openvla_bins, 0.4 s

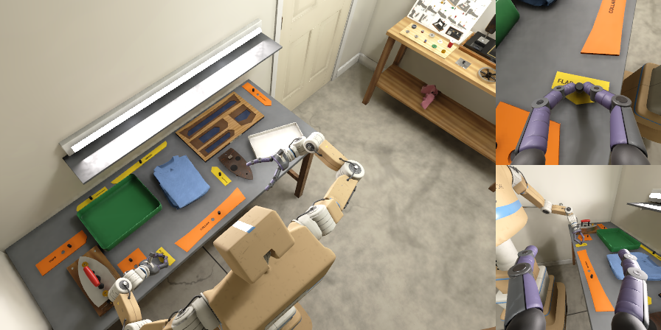R 47 46 1550, -82 55 -13, -54 -70 47, 126, tips 0 -74 146, 0 74 147. L -401 433 1679, 32 -18 93, 90 38 -23, 8, tips 0 14 145, 0 -10 146. Base. Camera 1684, 0 -52 -86

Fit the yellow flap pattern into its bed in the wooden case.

128 128 128 128 128 128 255 128 128 128 128 128 128 121 115 110 129 116 108 0 128 126 126 128 130 126 128 128 128
